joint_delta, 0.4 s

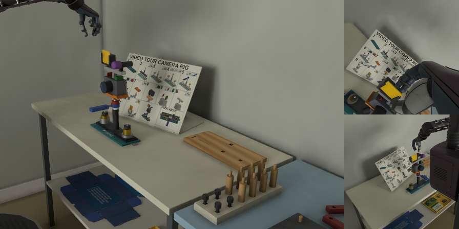R joints 114 58 -105 129 65 -76 73, 465 -172 413, 3 -6 -100, 100 3 3, 21, tips 13 22 104, 20 56 105, 6 56 105, -8 34 55, -18 33 50. Torso joints 762. Base. Camera -215 -1555 636, 59 74 -34, 79 -61 3

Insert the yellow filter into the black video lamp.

R506499498506504497506505t500497500i500504500m500504500r500500501l500500500 B500500500
